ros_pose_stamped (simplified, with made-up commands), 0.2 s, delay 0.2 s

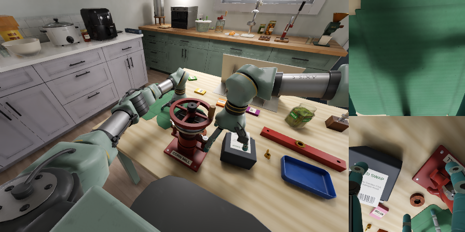R 451 19 903, 0 0 -100, 0 100 0, 142, tips 0 -82 147, 71 41 147, -71 41 147. L 643 295 776, 0 0 -100, -29 96 0, 142, tips 0 109 127, 96 -54 128, -96 -54 129. Base. Head 28 42. Camera 98 40 1303, 65 35 -68, 47 -88 0
right_pose: {position: {x: 0.4514, y: 0.0192, z: 0.9028}, orientation: {x: 0.000, y: -1.000, z: 0.001, w: 0.000}}
right_gripper: {position: 0.1421}
right_thumb: {thumb_x: 0.0000, thumb_y: -0.0818, thumb_z: 0.1467}
right_index: {index_x: 0.0707, index_y: 0.0407, index_z: 0.1467}
right_middle: {middle_x: -0.0706, middle_y: 0.0409, middle_z: 0.1468}
left_pose: {position: {x: 0.6432, y: 0.2954, z: 0.7759}, orientation: {x: -0.148, y: 0.989, z: -0.001, w: 0.002}}
left_gripper: {position: 0.1421}
left_thumb: {thumb_x: 0.0000, thumb_y: 0.1091, thumb_z: 0.1269}
left_index: {index_x: 0.0963, index_y: -0.0543, index_z: 0.1283}
left_middle: {middle_x: -0.0959, middle_y: -0.0542, middle_z: 0.1286}
base: {forward: 0.0000, left: 0.0000, turn_left: 0.000}
head: {pan: 0.489, tilt: 0.740}

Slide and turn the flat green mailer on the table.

right_pose: {position: {x: 0.4520, y: 0.0195, z: 0.9024}, orientation: {x: 0.000, y: -1.000, z: 0.001, w: 0.000}}
left_pose: {position: {x: 0.6467, y: 0.2892, z: 0.7693}, orientation: {x: -0.177, y: 0.984, z: 0.008, w: 0.003}}
left_thumb: {thumb_x: 0.0000, thumb_y: 0.1099, thumb_z: 0.1272}
left_index: {index_x: 0.0915, index_y: -0.0569, index_z: 0.1303}
left_middle: {middle_x: -0.0935, middle_y: -0.0549, middle_z: 0.1300}
